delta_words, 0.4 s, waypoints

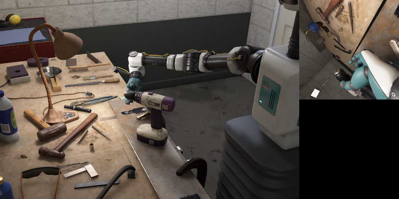R -77 706 1324, 6 -37 -93, -19 91 -37, 39, tips 15 10 124, 15 84 125, 6 44 74, -10 40 66, -22 39 60. Camera 1800, 1 48 88, 100 -1 0

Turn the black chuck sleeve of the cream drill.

R right 3 up 15 near 45 tipnear 24 tipleft 11 close 1t500500500i500500500m500500500r500500500l500500500
